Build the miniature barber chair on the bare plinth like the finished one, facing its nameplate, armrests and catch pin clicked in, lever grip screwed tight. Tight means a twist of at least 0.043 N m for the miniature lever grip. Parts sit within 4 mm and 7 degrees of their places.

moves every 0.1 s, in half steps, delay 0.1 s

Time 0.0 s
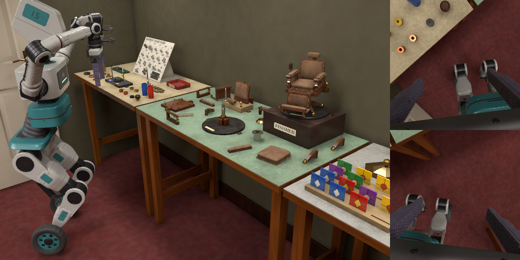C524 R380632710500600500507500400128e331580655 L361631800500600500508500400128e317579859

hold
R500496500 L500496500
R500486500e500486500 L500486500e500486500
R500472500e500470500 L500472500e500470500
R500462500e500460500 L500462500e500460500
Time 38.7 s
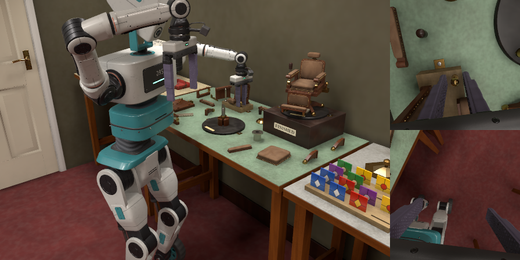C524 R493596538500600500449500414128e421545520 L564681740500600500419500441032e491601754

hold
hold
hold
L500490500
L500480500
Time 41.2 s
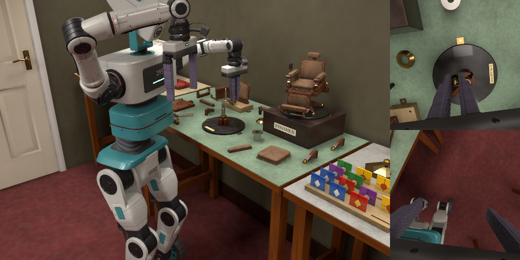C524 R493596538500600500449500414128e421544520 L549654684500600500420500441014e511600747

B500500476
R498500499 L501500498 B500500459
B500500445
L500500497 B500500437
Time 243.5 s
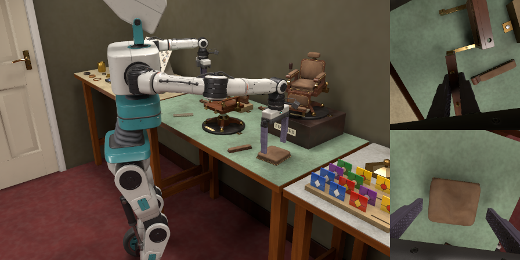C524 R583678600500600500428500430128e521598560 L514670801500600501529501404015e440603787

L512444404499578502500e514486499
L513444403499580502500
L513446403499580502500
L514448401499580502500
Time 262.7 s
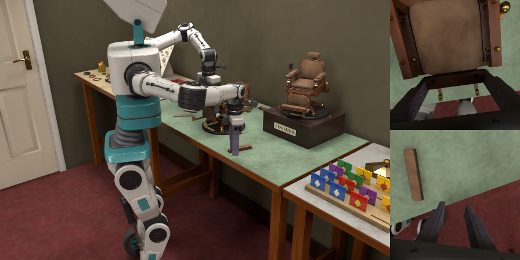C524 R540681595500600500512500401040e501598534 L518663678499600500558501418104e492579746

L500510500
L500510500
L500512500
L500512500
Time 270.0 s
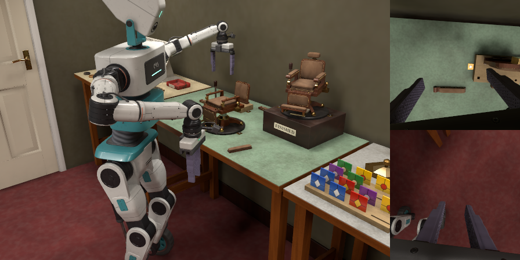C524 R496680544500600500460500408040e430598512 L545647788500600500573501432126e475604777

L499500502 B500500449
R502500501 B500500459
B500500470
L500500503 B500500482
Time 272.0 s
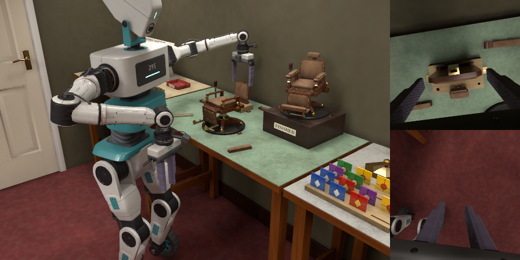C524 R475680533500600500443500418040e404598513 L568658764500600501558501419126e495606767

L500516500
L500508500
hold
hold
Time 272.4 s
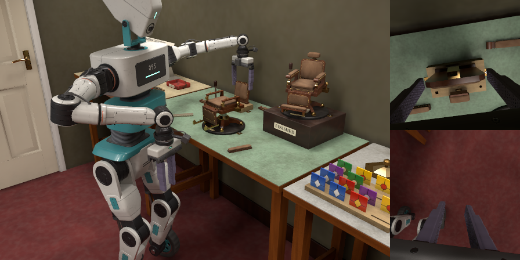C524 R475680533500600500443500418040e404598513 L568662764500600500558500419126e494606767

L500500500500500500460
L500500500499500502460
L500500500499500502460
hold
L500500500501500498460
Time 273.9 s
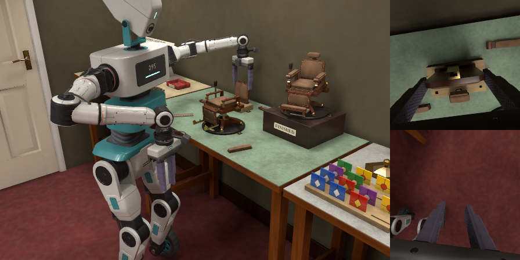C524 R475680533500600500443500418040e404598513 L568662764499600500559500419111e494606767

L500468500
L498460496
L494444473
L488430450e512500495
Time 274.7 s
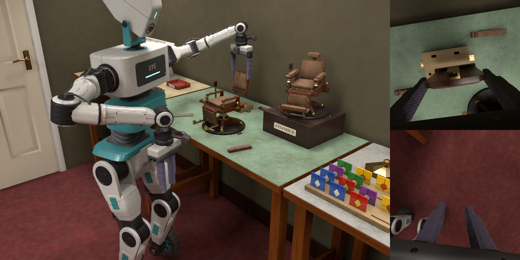C524 R475681533500600500443500418040e404598513 L564642750500600501559500419111e497605766

L478460422499502502500
L483464432
L485466442
L485472450
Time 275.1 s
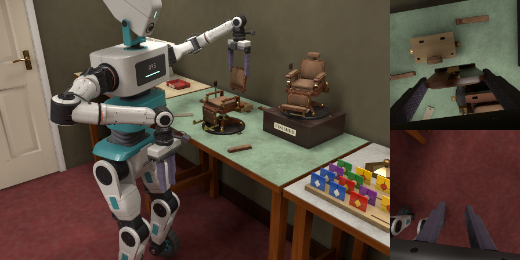C524 R475681533500600500443500418040e405597513 L559633733500600501558500419111e500599765

L487476454
L489476458
L490476460
L490476460
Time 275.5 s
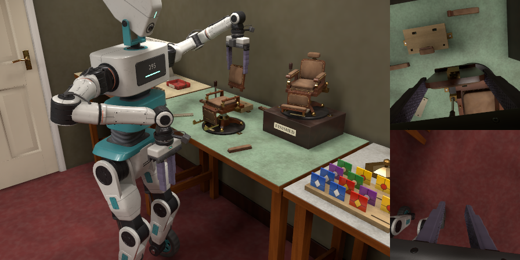C524 R475681533500600500443500418040e405597513 L556627723500600501558501419111e503594764

L490478460e512476489
L489478461e505464491
L489478461e494442492
L486482446e485414487
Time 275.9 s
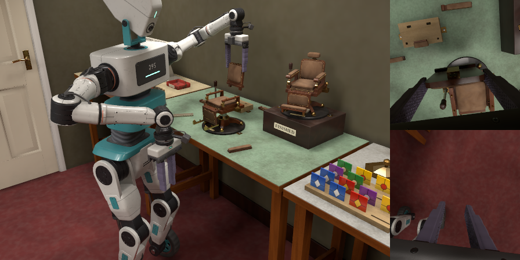C524 R475681533500600500443500418040e405598513 L554623715499600500558501419111e505588762

L481490425e483394474
L483512435e493434478
L492538469
L501550496
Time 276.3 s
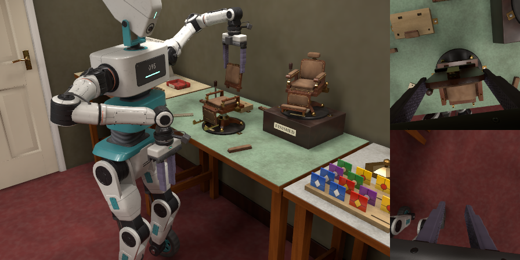C524 R475681532500600500443500418040e404598513 L550622701500600501558501419111e503570757

L503546503
L500536500500502500500
L498526499
L500514500
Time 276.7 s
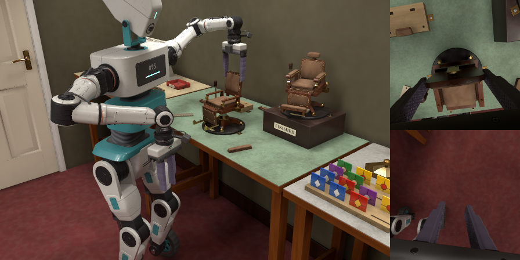C524 R475680533500600500443500418040e404598513 L550632701500600500558500418111e504576759

L499506502
hold
L500498500
hold
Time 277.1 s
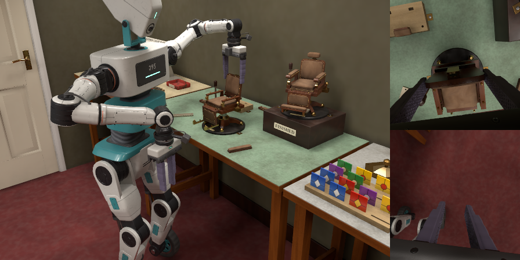C524 R475680533500600500443500418040e404598513 L550634701500600500558500418111e505578759

hold
L502502501
L503506503
L503508503
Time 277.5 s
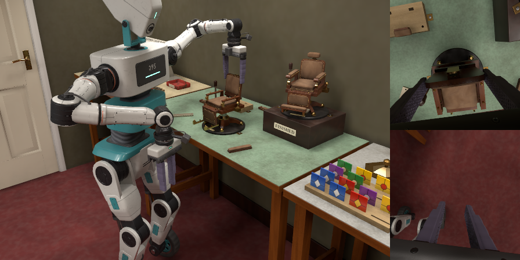C524 R475680533500600500443500418040e404598513 L550634701500600500558500418111e505578759

L502508501
L500508500
L498508499
L498510499
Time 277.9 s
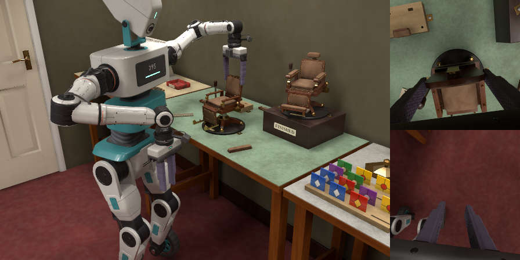C524 R475680533500600500443500418040e404598513 L550636701500600500558500418111e505579760

L500510500
L502508501
L500508500500498500500
L499508502
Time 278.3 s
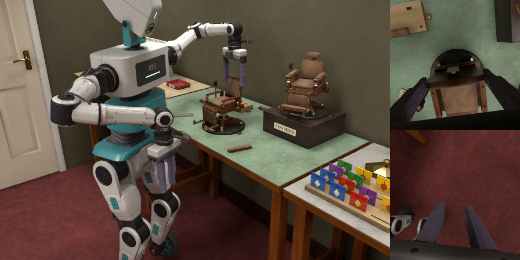C524 R475680533500600500443500418040e404598513 L550638701499600500558500418111e505580760

L499508502500498500500
L499506502
L500504500502498501500
L500500500
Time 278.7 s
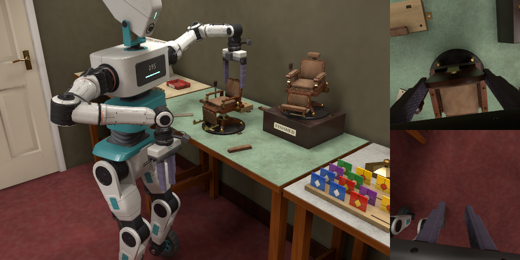C524 R475680533500600500443500418040e404598513 L550640701499600500559500419111e505581760

hold
hold
hold
hold
L499500502
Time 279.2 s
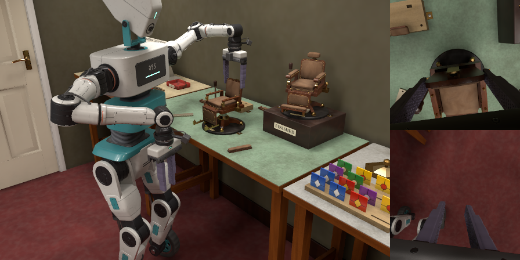C524 R475681533500600500443500418040e404598513 L550640701499600500559501419111e505581760

hold
hold
L499502502500500500517
hold
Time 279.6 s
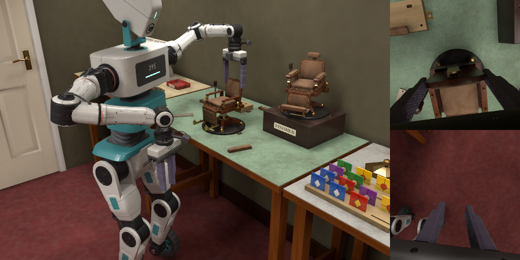C524 R475681533500600500443500418040e404598513 L550640701499600500559501419111e505581760

hold
hold
hold
hold
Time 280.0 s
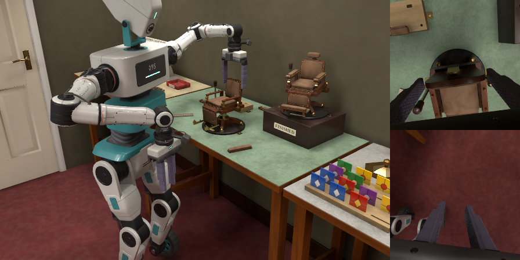C524 R475681533500600500443500418040e404598513 L550640701499600500559501419128e505582760

hold
hold
hold
hold
hold
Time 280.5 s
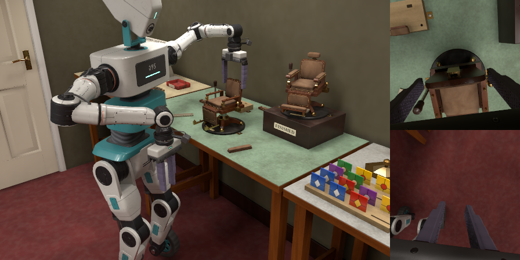C524 R475680533500600500443500418040e404598513 L550640701499600500559501419128e505582760

L501498498
hold
hold
L500498503
L499486502
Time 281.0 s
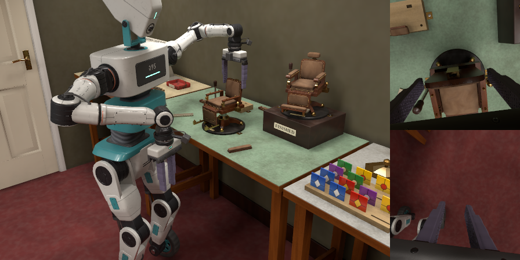C524 R475681533500600500443500418040e404598513 L550640701499600500559501419128e505582760

L500470500
L500454500
L500446506500506500478
L501448533500530500500e475472505
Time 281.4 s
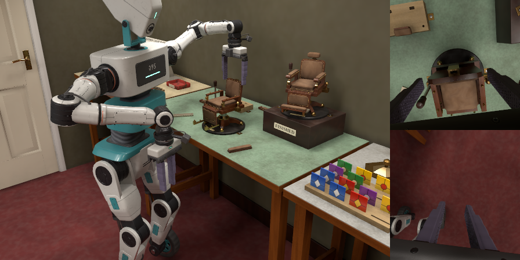C524 R475680533500600500443500418040e404598513 L550634701499600500559501419128e505578760

L503456564500556500460e451468513
L503476582500570500460e440472517
L502494586500574500460e446492519
L502506586500576500460
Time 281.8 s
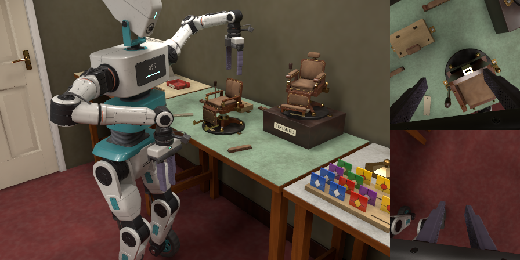C524 R475681533500600500443500418040e404598513 L551625713499600500527500404103e496572762

L503514588501576498460
L501534584503572500460
L502554576503566500460
L501574562503556500479
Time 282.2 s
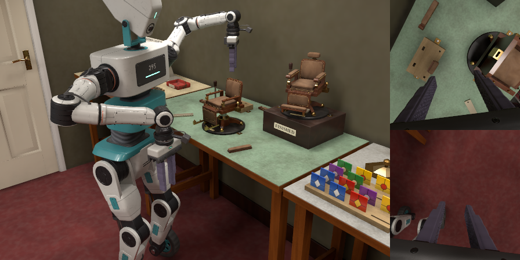C524 R475680533500600500443500418040e404598513 L551628732499600499472499404065e486575766

L502588549503544500500
L501594541501538498500
L501594538501536498500
L501594538501534498500
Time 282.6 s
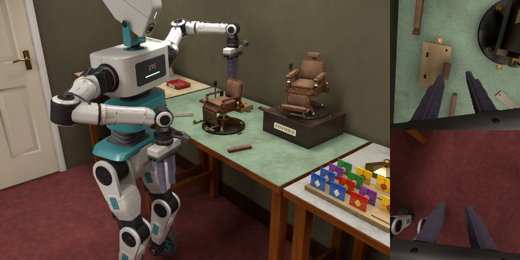C524 R475681533500600500443500418040e404598513 L552647743499600499439499420044e481577768

L501590538501532498500
L502574531501526498500
L502552523501520498500
L501526511
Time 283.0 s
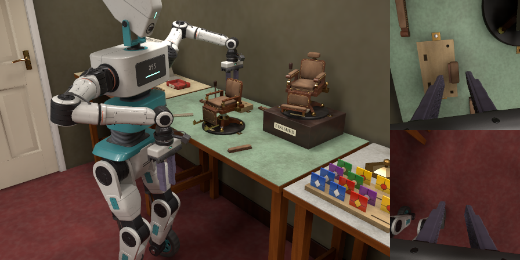C524 R475680533500600500443500418040e404598513 L552666751499600500422499437044e482579769

L500508503
hold
hold
L500510497
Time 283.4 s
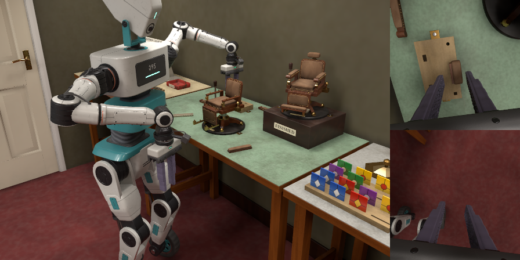C524 R475680533500600500443500418040e404598513 L552670753500600500420500440044e482580769

L498522496500502500500
L498532496
L498536499
L500530500
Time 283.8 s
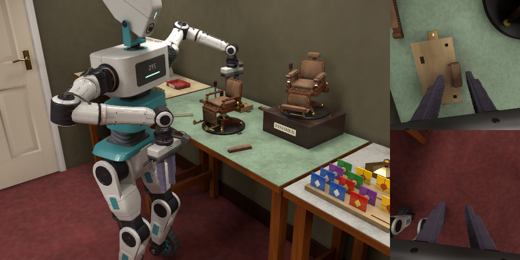C524 R475680533500600500443500418040e404598513 L552674752500600500419500441044e484580768

L500522500
L500514500
L500506500
L500502500
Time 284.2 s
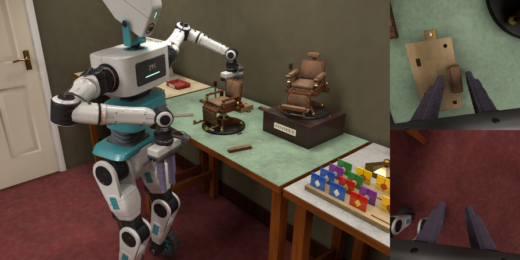C524 R475680533500600500443500418040e404598513 L552679752500600500419500441044e485581768

L500502500500500500460
L500500500500500500460
L500500500500500500460
hold
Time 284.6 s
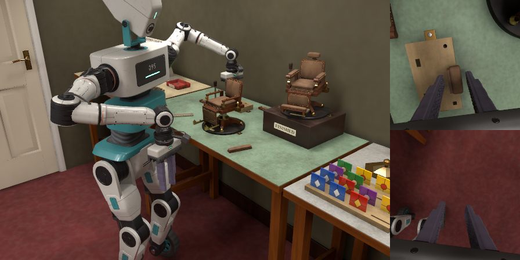C524 R475680533500600500443500418040e404598513 L552679752500600500419500441044e485581768

hold
L500500500500500500474
hold
hold
L499486502
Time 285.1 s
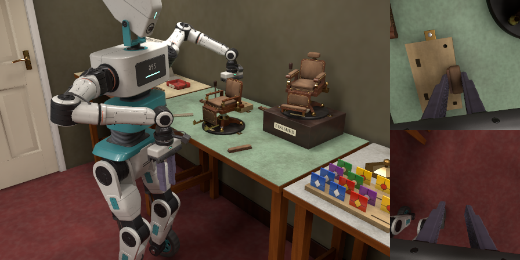C524 R475680533500600500443500418040e404598513 L552679752500600500419500441025e485581768

L499468502
L500454500
L500444497
L502430483
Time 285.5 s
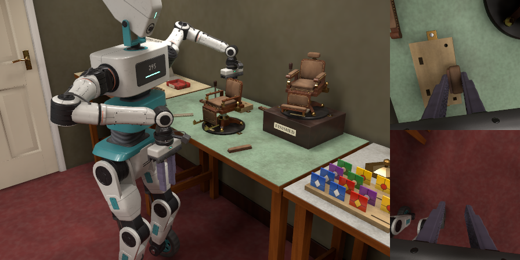C524 R475681533500600500443500418040e404598513 L552674752500600500419500441025e483580768

L501418466
L501416450
L500420442
L500424436
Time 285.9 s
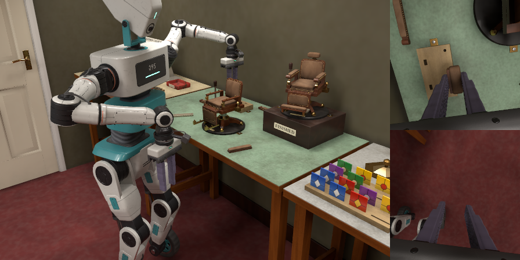C524 R475680533500600500443500418040e404598513 L552656745500600500419500441025e481578768

L501426435e525512498
L501428435e537520497
L500428436
L501428438e554514486
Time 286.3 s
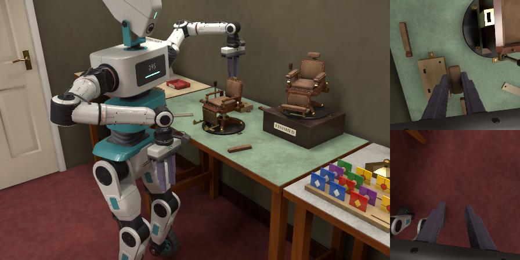C524 R475680533500600500443500418040e404598513 L552640731500600500419500441025e487580768

L501430438e553502482
L500434439e545484478
L500440442e531454474
L501452435e515420465
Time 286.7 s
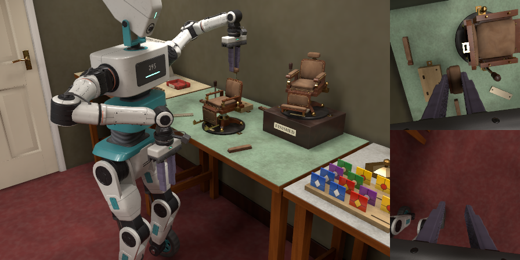C524 R475681533500600500443500418040e404598513 L552624718500600501419500441025e497580764

L503468420e511414457
L502490430
L502510464
L502514494
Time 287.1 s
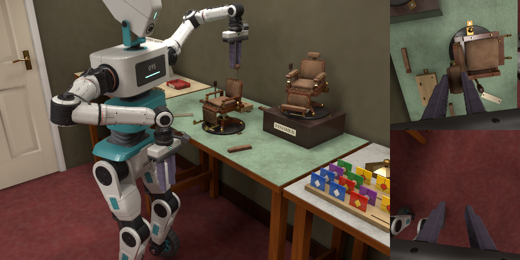C524 R475681532500600500443500418040e404598513 L552617703499600501419500441025e501564756

L502508501
hold
hold
hold
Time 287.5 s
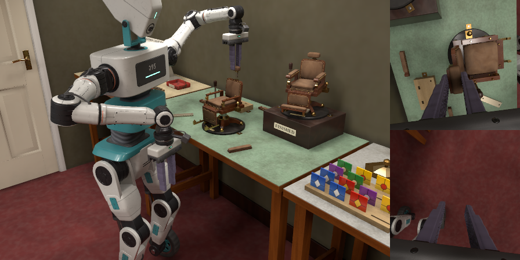C524 R475680533500600500443500418040e404598513 L552619702500600500419500441025e501566756

L502502501
L500506500
L500510500
L500510500
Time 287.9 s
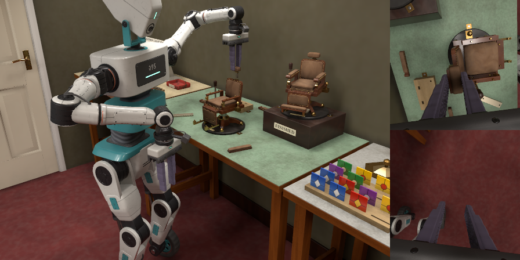C524 R475681533500600500443500418040e404598513 L552620702500600500419500441025e501566756

L500510500
L500510500
L500510500
L500512500
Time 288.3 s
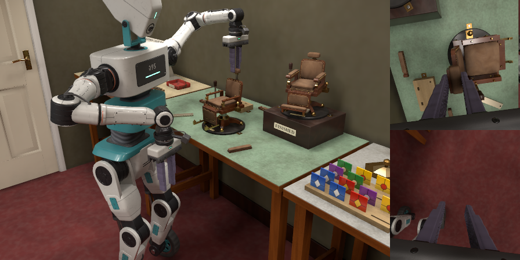C524 R475680533500600500443500418040e404598513 L552623702500600500419500441025e502567757

L500512500
L500510500
L500510500
L500510500
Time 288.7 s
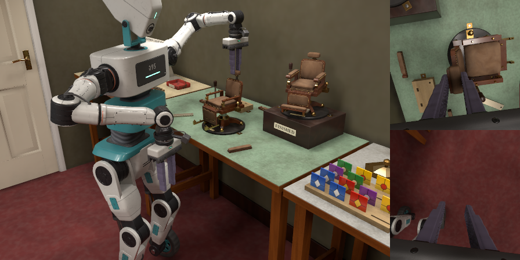C524 R475680533500600500443500418040e404598513 L552625702500600500419500441025e502569757

L500510500
L500510500
L500510500
L500510500
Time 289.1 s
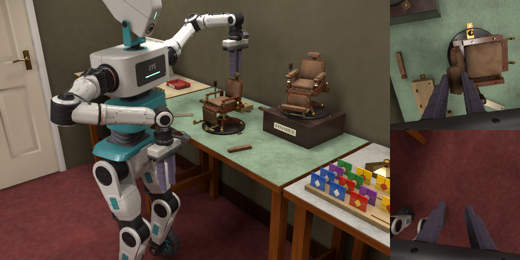C524 R475680533500600500443500418040e404598513 L552627702500600500419500441025e502570758

L500508500
hold
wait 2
L500500500500500500519
hold
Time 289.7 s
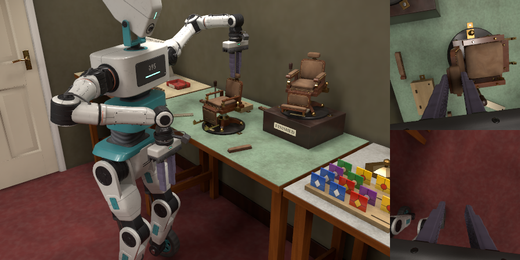C524 R475680533500600500443500418040e404598513 L552629702500600500419500441025e502571758

hold
hold
hold
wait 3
L500490500
